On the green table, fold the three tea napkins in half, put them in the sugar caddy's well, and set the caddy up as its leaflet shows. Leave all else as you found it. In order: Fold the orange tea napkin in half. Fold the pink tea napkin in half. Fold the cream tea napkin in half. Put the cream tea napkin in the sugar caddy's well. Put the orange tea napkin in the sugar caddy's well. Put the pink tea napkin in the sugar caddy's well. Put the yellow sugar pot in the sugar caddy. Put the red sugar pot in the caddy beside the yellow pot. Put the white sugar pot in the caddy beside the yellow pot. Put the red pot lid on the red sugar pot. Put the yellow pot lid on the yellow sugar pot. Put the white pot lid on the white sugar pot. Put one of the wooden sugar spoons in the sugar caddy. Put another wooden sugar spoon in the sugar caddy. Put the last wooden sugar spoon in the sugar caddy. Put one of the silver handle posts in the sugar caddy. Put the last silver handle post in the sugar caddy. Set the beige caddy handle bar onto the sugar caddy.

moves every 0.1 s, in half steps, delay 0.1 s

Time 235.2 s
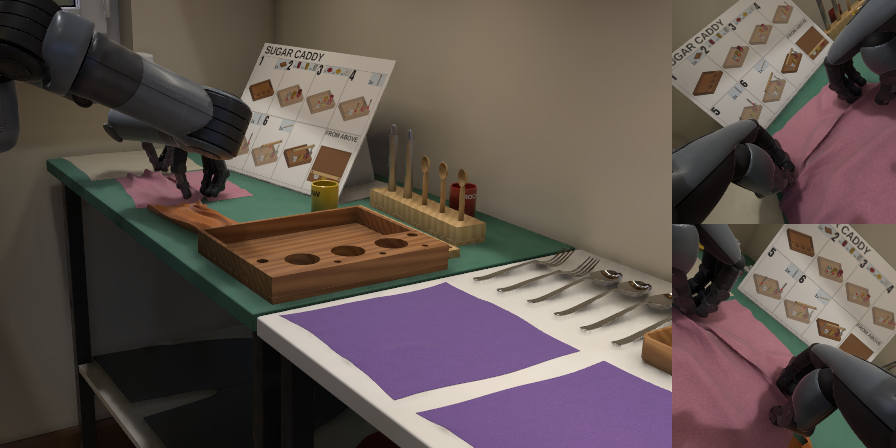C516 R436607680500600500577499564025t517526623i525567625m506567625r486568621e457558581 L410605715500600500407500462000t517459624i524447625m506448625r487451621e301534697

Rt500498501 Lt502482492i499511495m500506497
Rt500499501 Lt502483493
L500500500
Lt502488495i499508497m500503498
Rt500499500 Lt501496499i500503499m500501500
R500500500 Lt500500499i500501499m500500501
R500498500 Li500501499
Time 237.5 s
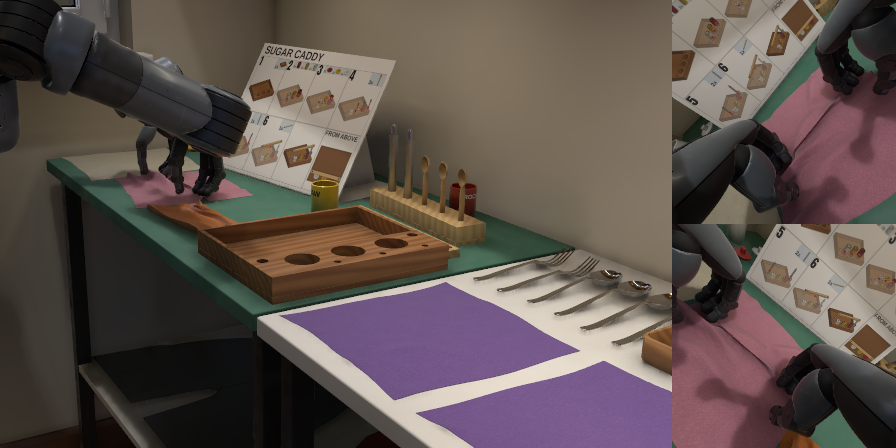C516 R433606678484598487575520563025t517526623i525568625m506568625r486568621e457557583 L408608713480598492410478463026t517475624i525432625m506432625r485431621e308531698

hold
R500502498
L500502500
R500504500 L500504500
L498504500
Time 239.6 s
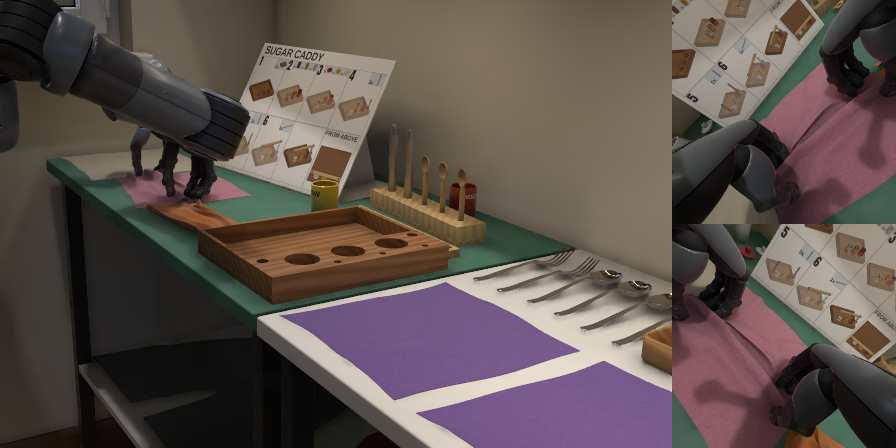C516 R429606676485598487575520563025t517526623i525568625m506568625r486568621e456559582 L405608711480598492409479463027t517475624i526431625m506432625r485431621e305531698

R484500489 L489500494
R484500489 L489500494i500500501
R483500491 L489502494i500499501
R485502491 L489502494
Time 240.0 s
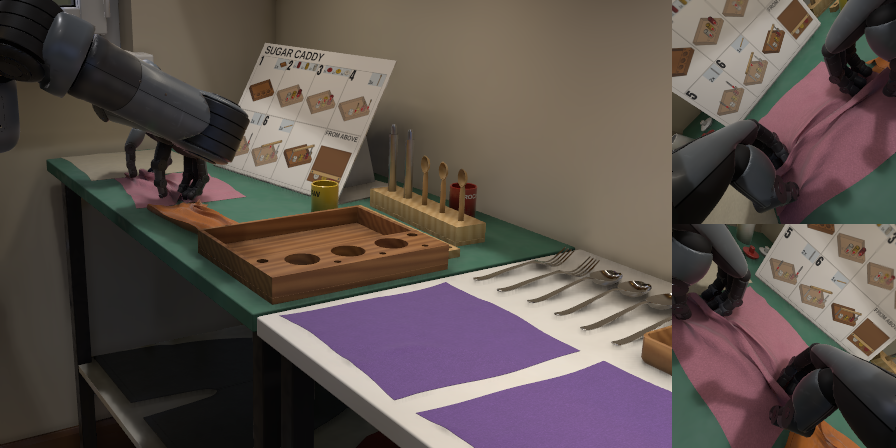C516 R426606674485598487575520563025t517526623i525568625m506568625r486568621e456560582 L402608710480598492409479463026t517475624i525433624m506432625r485431621e303531697

R485504491 L487504492
R483502491 L487504492
R484502489 L487504492i500501499
R489502492 L491504494
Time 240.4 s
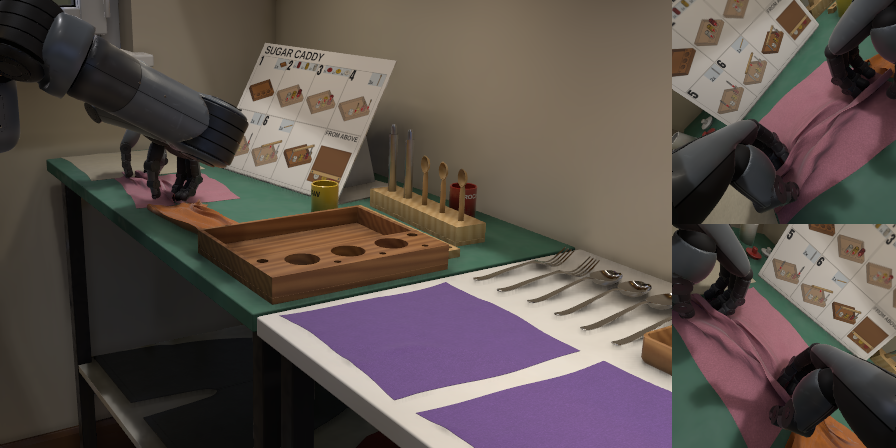C516 R423607672485598488575520563025t517526623i525568625m506568625r486568621e455561582 L401608709480598493409479463027t517475624i526431625m506432625r485431621e300531697

R493502495 L494502497i500502499
hold
L498500500
R498502500 Li500501500
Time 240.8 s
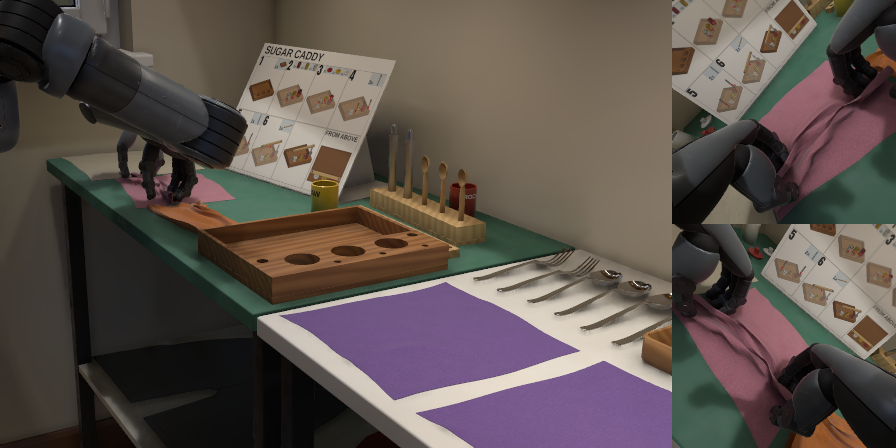C516 R421607671485598487575520563025t517526623i525568625m506568625r486568621e455561581 L399608708480598492409479463026t517475624i525432624m506432625r485431621e299530697

hold
Li500500501
R498500500
R498496500 L500496500i500499500
R500490500 L500490500i500499500
R502480500 L502480500
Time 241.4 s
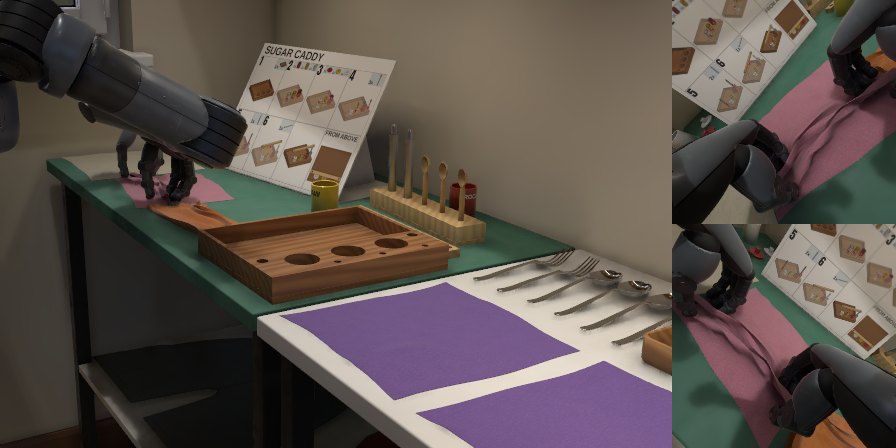C516 R420606671485598487575520563025t517526623i525568625m506568625r486568621e455561582 L399608708480598492410478463026t517475624i525432625m506432625r485431621e299530697

R506474503t500499500i500501500m500501500r500501500 L504472501i500499500m500499500
R515478509502500498500 L511476506500500498500
R526486515t500498500i500502500m500502500r500502500 L520488512t500501500i500499500m500498500r500499500
R533496520502498498500m500501500 L528496515501502496500i500499500m500499500
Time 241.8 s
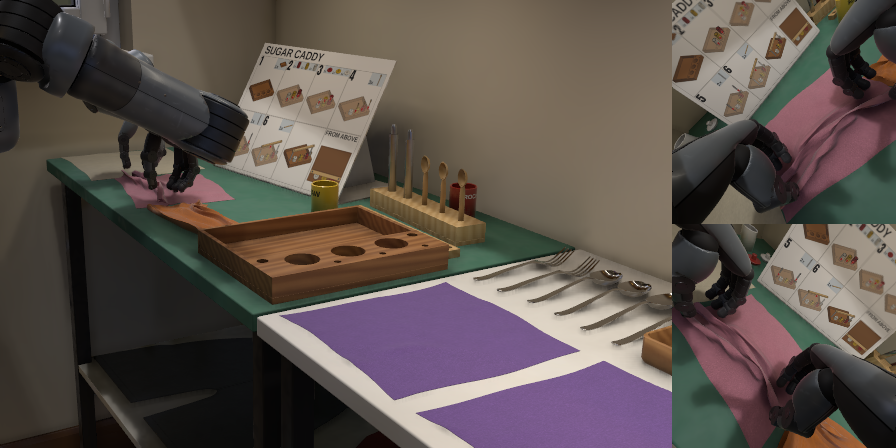C516 R422602671485598488575519563026t517525623i525568625m506569625r485569621e456560582 L400603708481598492409479463027t517475624i525431625m506432625r485431621e299528697

R534500523503500496500t500498500i500502500m500501500 L529498518t500502500i500498500m500498500r500498500
R535500521m500501500r500501500 L529500518501500496500i500499500m500499500
R533498520503500496500t500498500m500502500r500501500 L529500518501500496500t500502500i500499500m500499500r500498500
R535500521i500501500r500501500 L529498518503500496500i500499500m500499500
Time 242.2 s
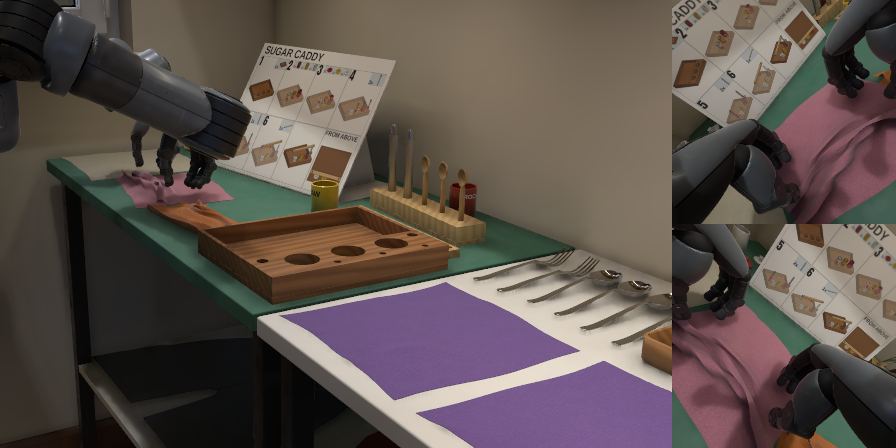C516 R430601676487599489576517563030t517523623i526570625m506570625r485570621e456558583 L407603712483598493409482464031t517477624i526430625m506430625r485429621e304530698

R534500523503498496500i500501500r500502500e505486505 L529498518503500496500t500502500i500498500m500498500
R533502520i500501500m500501500 L529502518501500496500r500499500
R531504518502500498500i500501500 L525504517501500496500
R520514512 L517514509
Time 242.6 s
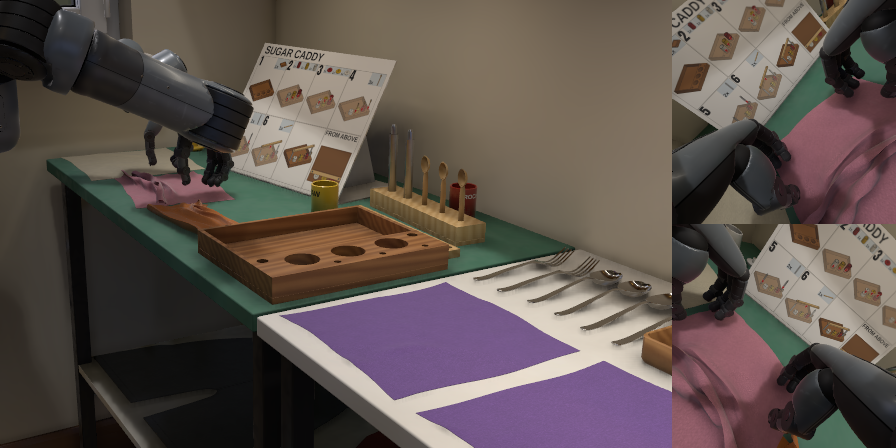C516 R438601681489599490575515564033t516522623i526571625m506572625r485572621e457556584 L413603716485599493408484464034t517478624i526428625m506428625r485428621e310532698

R509524506 L508524503
R502524502 L502524500
R500516500 L500516502
L500508500
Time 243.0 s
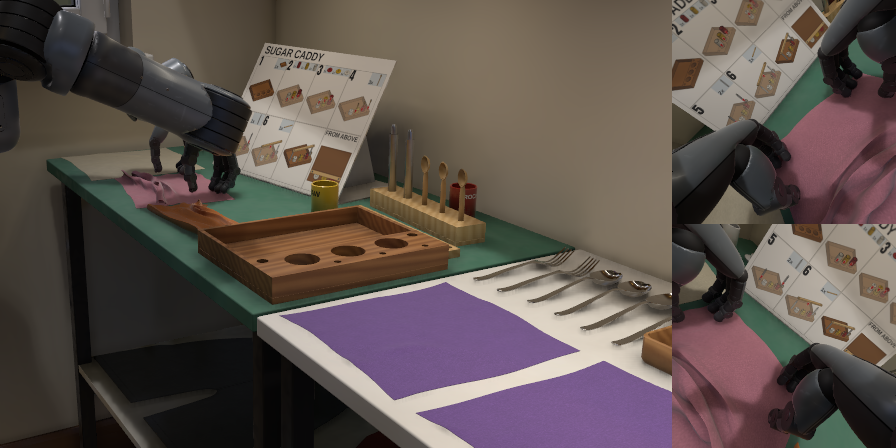C516 R440606682489599491575514564033t516522623i526572625m506572625r485572621e457557584 L415608717486599494408485464035t517478624i526428625m506428625r485428621e312534698

hold
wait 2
R498502500
R498504500 L500502500
L498504500
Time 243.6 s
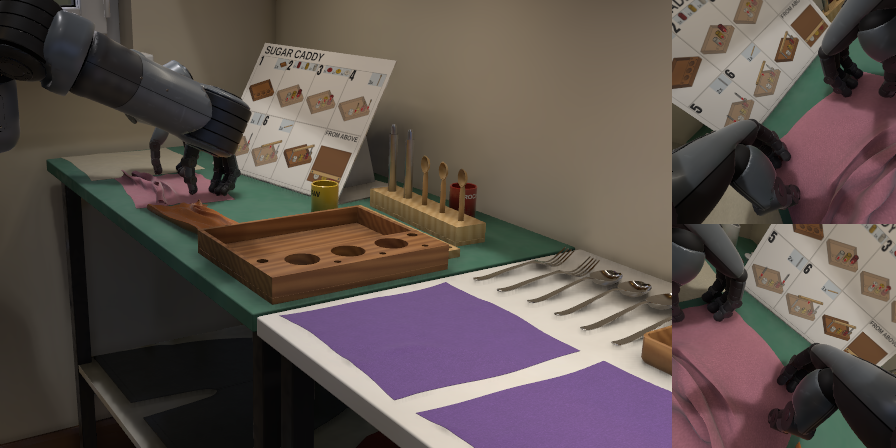C516 R440606682489599491576514564033t516522623i526572625m506572625r485572621e456557584 L415608717486599494408485464035t517478624i526428625m506428625r485428621e312535698

R500504500 L498504498
L498504500
R500504500500500500500 L500506500
L500506500500500500500i500501500
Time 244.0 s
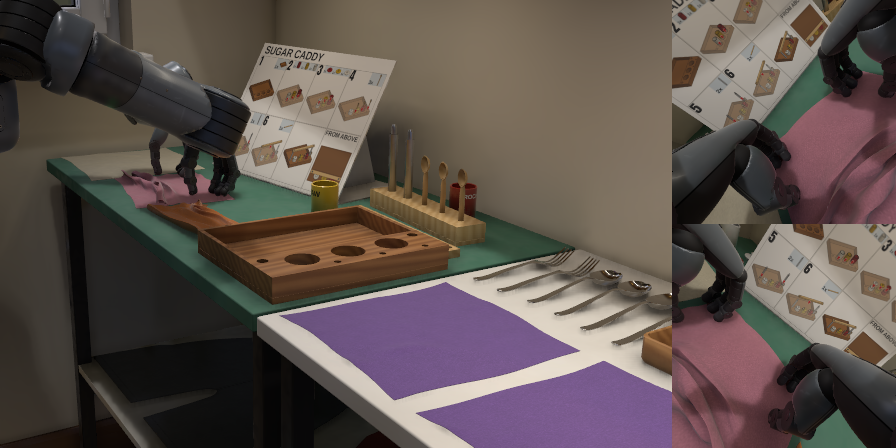C516 R440607682490599491576514564033t516522623i526572624m506572625r485572621e456557584 L415609717487599494408485464035t517478624i526428625m506428625r485428621e312535698

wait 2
L500504500
R504502501 L502504502
R508502503 L507506505
R515504509 L513506508i500499500
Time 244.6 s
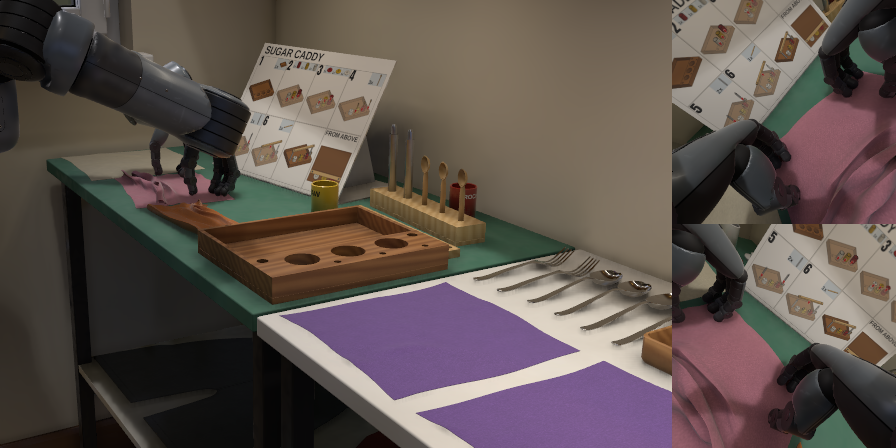C516 R440607682490599492576513564033t516522623i526571624m506572625r485572621e456557583 L415609717487599494408486464034t517479624i526429625m506428625r485428621e313535697

R518504511i500502501 L518504511m500499500
R522504514 L520504514i500496501
R522506514i500504501 L522506514i500495501m500498501
R522506512 L522506514i501494501m500497501
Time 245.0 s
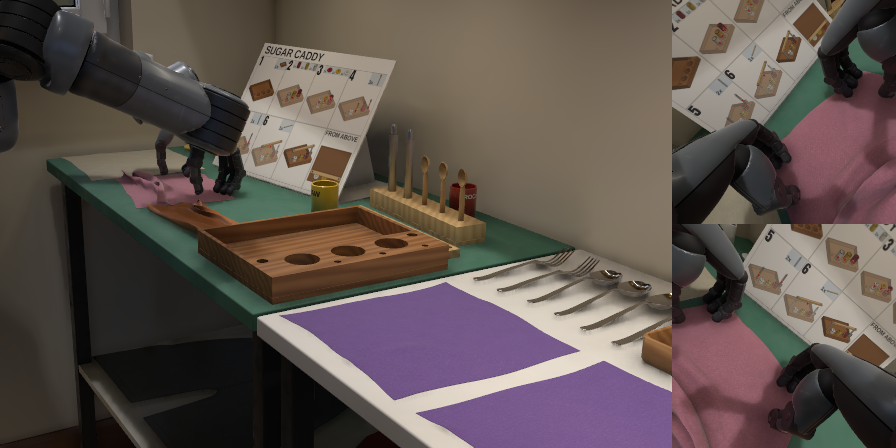C516 R443607684490599492576513564031t516522623i526569624m506571624r485572621e456557584 L418609719487599494408485464032t517479624i525432624m506430624r485428621e316536697

R522506512i501507501m500502501 L522506514i501493501
R524506515 L522506514i501492501
R524506515i501508501 L524508515m500496501
R524508515i501509501m500503501 L523508516i501492502
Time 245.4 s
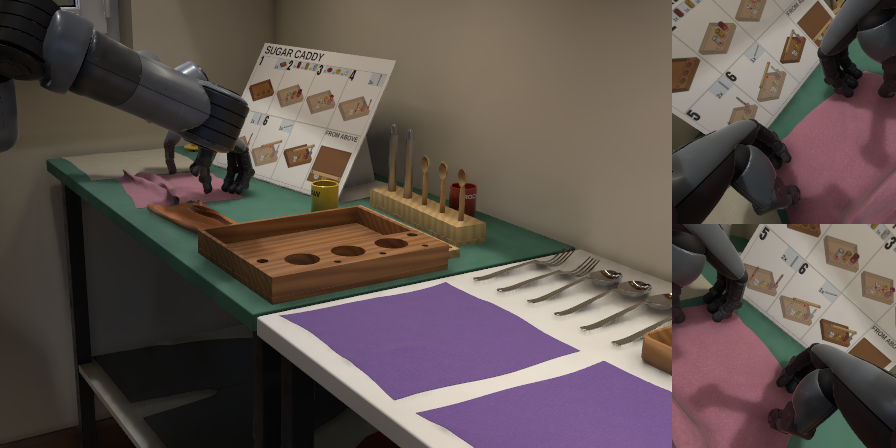C516 R447607687490599492576513564031t516522623i525569624m506571624r485572621e456556586 L422609721487599494408486464032t517479624i526431624m506429624r485428621e321537697

R524508515 L521508516i501491502
R524508513i501509501 L522508514i501491502m500496501
R520508512m500503501 L520508514i501490501
R517508509 L516510511i501490501m500497501
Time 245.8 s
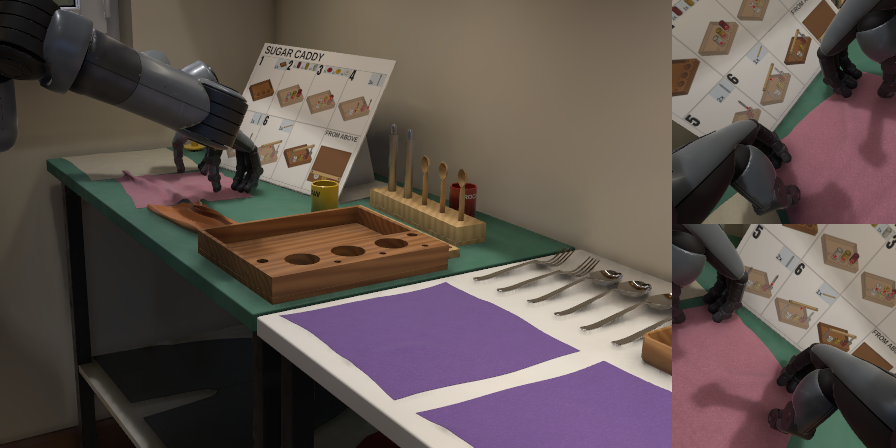C516 R451607689490599492576513564032t516522623i526570624m506571625r485572621e455555587 L427609724487599494408486464033t517479624i526431625m506428624r485428621e326538696

R511508506i501509501m500504500 L511510508i501490501
Li501489501
hold
Rm500502501
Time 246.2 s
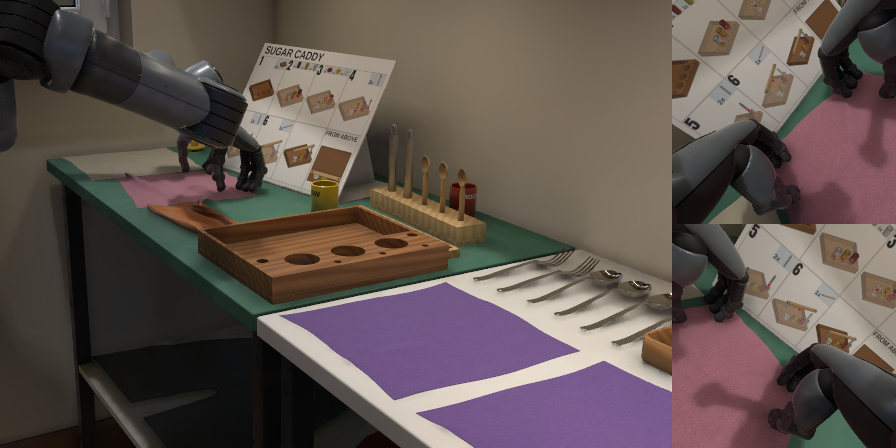C516 R453606690490599492575513564033t516522623i526571624m506573624r485572621e455555588 L428609725487599494408486464034t517479624i526429624m506428624r485428621e328538696

Rm500501501 Li501490501
R506506503i501509501 L504508503m500498501
R506502501m500501501 L504502503
R502496500i500503500m500499500r500499500 L502496502
R495490495i500501500 L496490497m500499501
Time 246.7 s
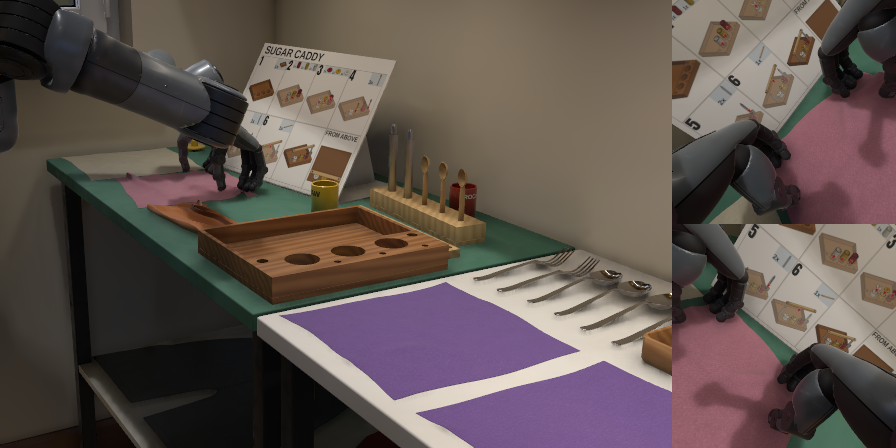C516 R453606690490599492576513564036t516522623i526575625m506574625r485572621e455555588 L428609725487599494408486464037t517479624i526424625m506426625r485428621e328538696

R484488489498500502500r500498500 L489488492499498504500t500499500i500499500m500501500r500502500
R473490483496500501500t501506499i500495499m500498499r500496500 L482490489t500492499i499508499m500504499r500504500
R465494479495500503500t500501500i500498500m500498500r500499500 L476494485499500504500t500498500i500502499r500502500
R463496479t500502500i500498500m500499500r500499500 L474496487497500506500i500505499
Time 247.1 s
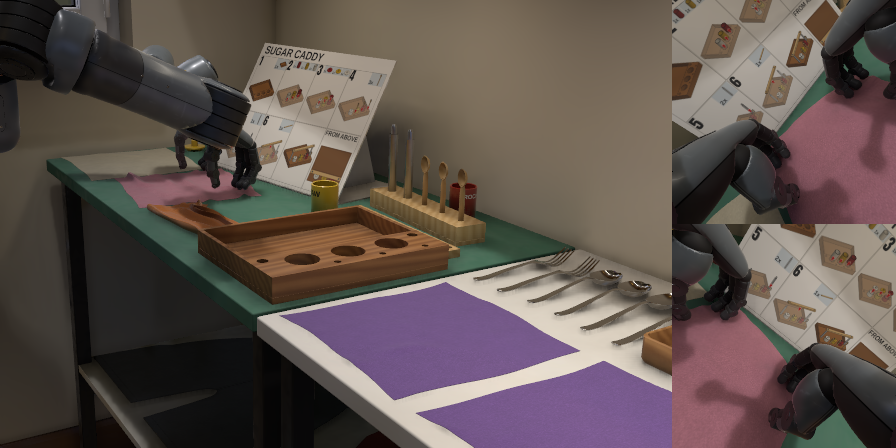C516 R449604687489599490576515564031t517525623i526573624m506572624r485569621e456555587 L426607723485599494408484463032t517475623i526424625m506428625r485430621e326536696

R466498477497502504500t501510498i500494499m500496499 L476498485497500506500i500505500m500502500
R467498478495502503500t500500501i500496500m500498500 L479498484499500506500t500501500i500504500
R471500480495500503500t500504500i500497500m500498500 L481500484499500506500i500504500
R479508484497500504500t499495501 L486508489t500496499i500501499m500502499r500501500
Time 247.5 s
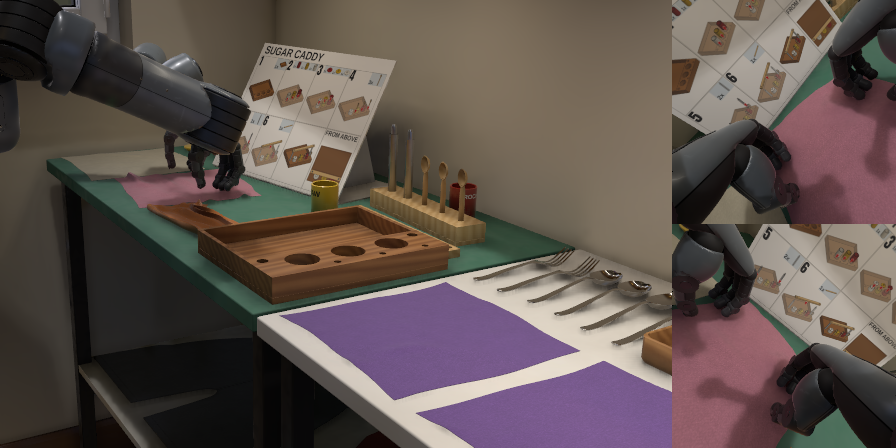C516 R441604683486598487576519563024t517528623i526569624m506569624r485569621e456557585 L421606720481598493409479463031t517476623i526429625m506430625r485430621e321535697

R486514489 L491514494t500499500i500501500m500501500
R494516497 L496516497t500497500i500501500m500501500
R498510500m500501500 L500510500t501492499i500504500m500502500
R500504500e504494501 Lt500501500i500501500m500499500
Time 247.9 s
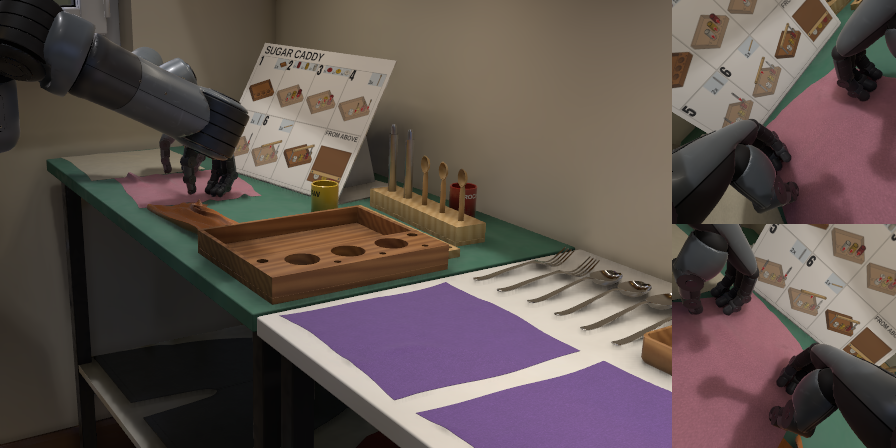C516 R439606681485598487576520562027t516525623i525568624m506568624r485569621e455558584 L419609719480598492409479463026t517474623i526430624m506432625r485431621e319536697

Lm500499500
Ri500501500 Li500499501
hold
R500504500i500501501 L500504498
Ri500501501
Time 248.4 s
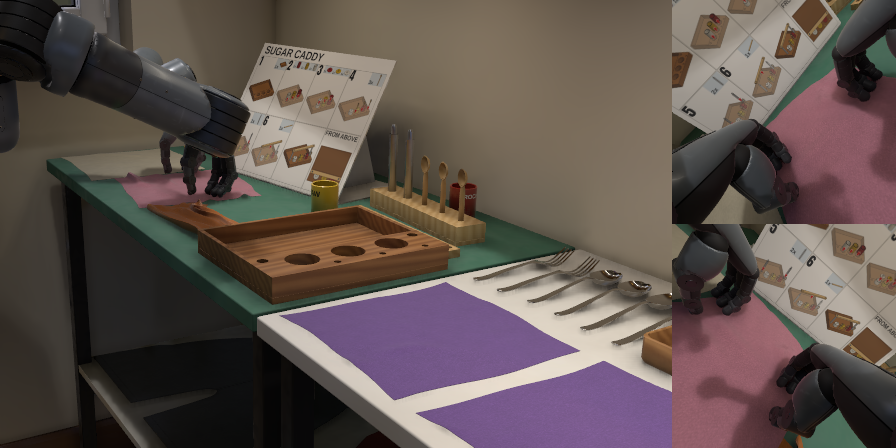C516 R439606681485598487576520562027t516525623i525568624m506569624r485569621e456558584 L419608719480598492409479463027t517475623i525432625m506431625r485431621e320536697

Ri500502501
R498506500
L498506500
hold
R500504500 Li500498500
Ri500503500
R500506500
hold
Ri500503501
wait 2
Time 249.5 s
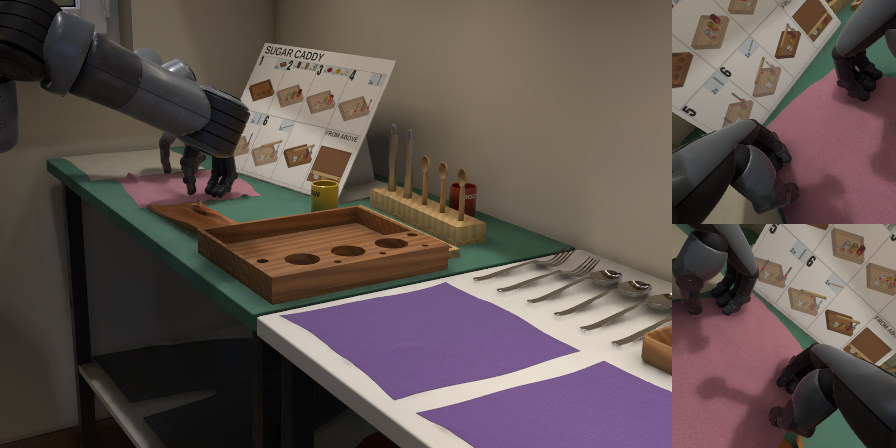C516 R439606681485598487576520562027t516525623i525568624m506569624r485569621e456558584 L419609719481598492409479463028t517475623i526431625m506431625r485431621e319536697

R498504500
R496504497 L498506498
R494504497i500503501 L495506495
R491504494 L489506492
R485504491 L485506491
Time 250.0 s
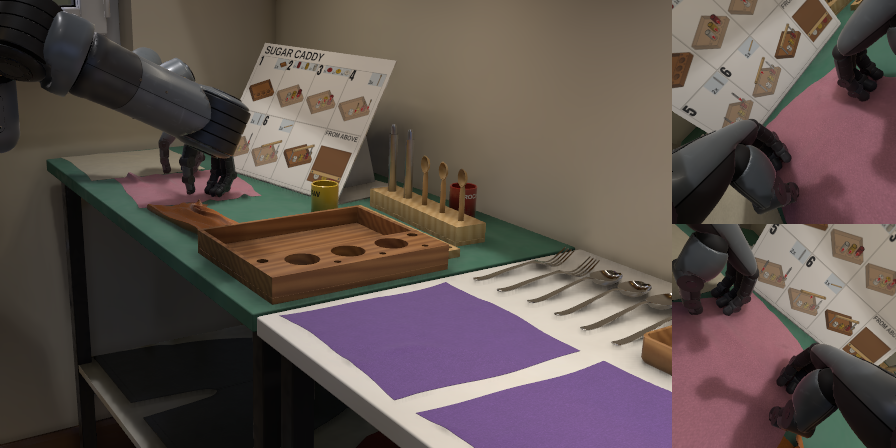C516 R438606680485598487576520562029t516525623i526571625m506569624r485569621e456558584 L418608719481598492409479463028t517475623i526430625m506431625r485431621e319536697

R483504491 L483506491
R481504490i500497499 L481506490i500502500
R481504490i500495499 L481506490
R483502491i500495499 L481504490i500504500
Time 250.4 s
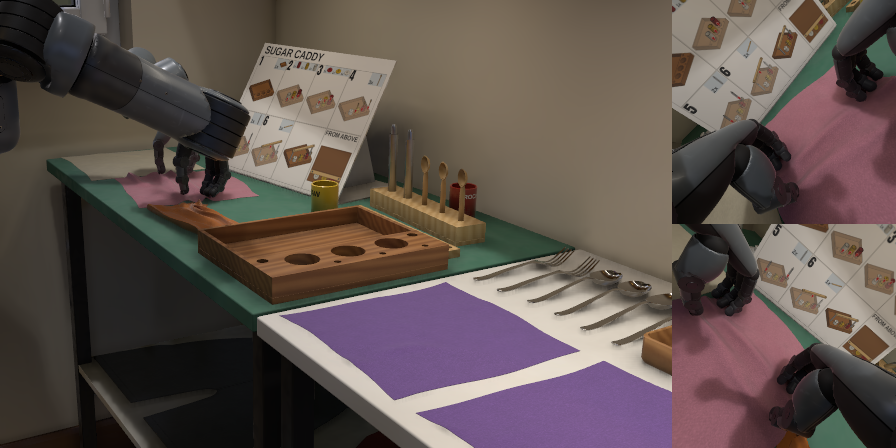C516 R436606679485598487576519562030t516525623i526574626m506569624r485569621e456558583 L416608717481598493409479463029t517475623i526428625m506431625r485431621e316536697

R485500491i500496499 L481504490
R485500491 L483504491i500504499
R485500491 L481502490
R485500491 L483502491
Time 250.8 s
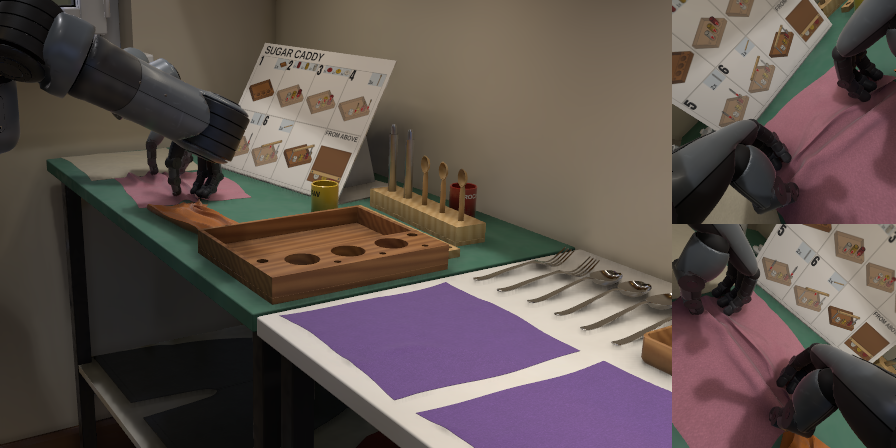C516 R432606677485598487576520562027t516525623i525568624m506569624r485569621e456559583 L412608715480598492409479463028t517475623i525431625m506431625r485431621e312536697

R485502491i500501500 L485500491i500501500
R489504492 L487502494
R491504494 L493502495
Rm500499500 L496502497
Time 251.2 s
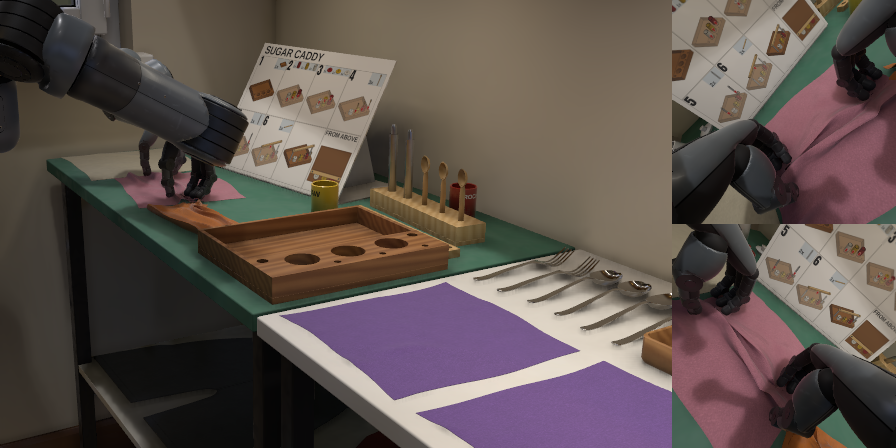C516 R429607675485598487576520562028t516525623i526569624m506570624r485569621e455560582 L409608713480598492409479463027t517475623i525432624m506431625r485431621e309535697

Ri500500501 Li500500501
hold
Rm500499501 Li500499500
Ri500499500
hold
Li500499500
Li500498500
R496506497502500498500m500500499 L498502500500500498500
